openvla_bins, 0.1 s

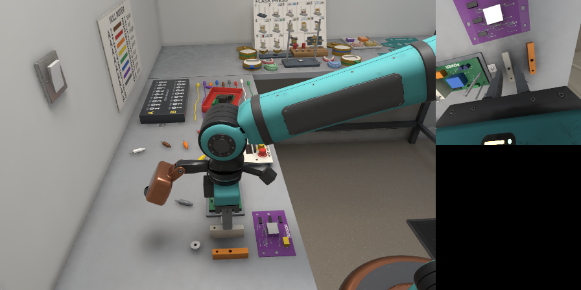R 20 161 682, 4 83 56, 2 56 -83, 25. Base. Camera 1372, -4 -83 -56

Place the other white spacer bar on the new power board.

128 128 128 128 128 128 58 128 128 128
